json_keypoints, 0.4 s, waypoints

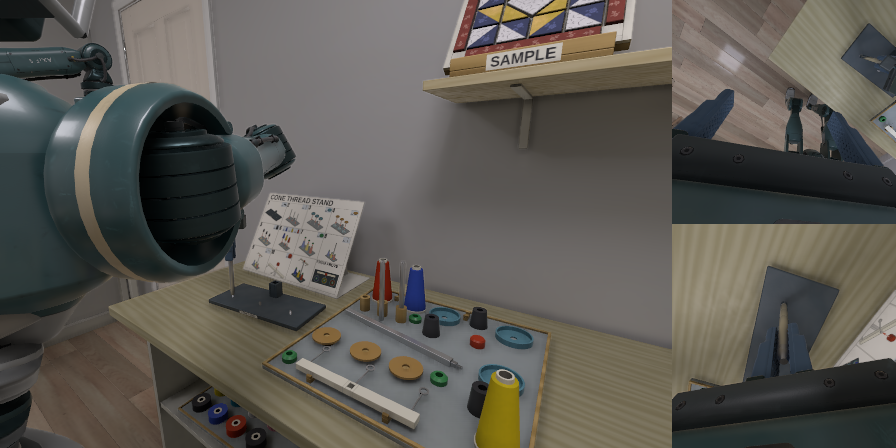R 560 29 940, -1 2 -100, 98 20 0, 12. L 494 308 1231, 0 0 -100, 0 -100 0, 110. Base. Camera -224 -430 1217, 96 20 -22, 20 -98 -1
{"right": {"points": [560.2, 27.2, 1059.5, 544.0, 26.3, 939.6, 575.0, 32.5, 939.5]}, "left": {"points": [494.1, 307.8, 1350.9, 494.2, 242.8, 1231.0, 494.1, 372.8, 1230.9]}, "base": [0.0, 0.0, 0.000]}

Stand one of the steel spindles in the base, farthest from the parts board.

{"right": {"points": [559.1, 27.7, 1053.5, 549.7, 27.5, 933.5, 569.3, 31.3, 933.6]}}
